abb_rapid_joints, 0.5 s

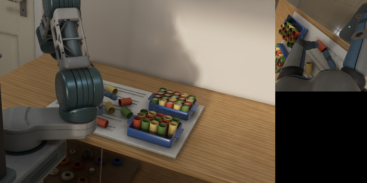R joints 58 -106 33 116 41 62 -60, 376 -83 58, -14 -63 -76, 17 74 -65, 27, tips 0 -23 157, 124 0 138, 0 23 158, -124 0 138. Torso joints 535. Base. Camera -736 -620 764, 85 29 -44, 37 -93 9
MoveAbsJ [57.7,-105.8,32.7,115.9,41.2,61.6,-60.5], vmax, fine, tool0;
g_MoveTo 27.0;
Set_thumb [0.0,-23.1,157.2];
Set_index [123.9,0.0,137.9];
Set_middle [0.0,23.0,157.7];
Set_ring [-123.8,0.0,138.3];
Set_torso [535.3];
Set_base [0.0,0.0,0.0];

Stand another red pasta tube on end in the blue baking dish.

MoveAbsJ [59.4,-105.6,33.8,117.2,39.5,58.6,-59.7], vmax, fine, tool0;
g_MoveTo 25.5;
Set_thumb [0.0,-21.1,157.2];
Set_index [123.8,0.0,138.1];
Set_middle [0.0,20.0,157.7];
Set_ring [-123.7,0.0,138.2];
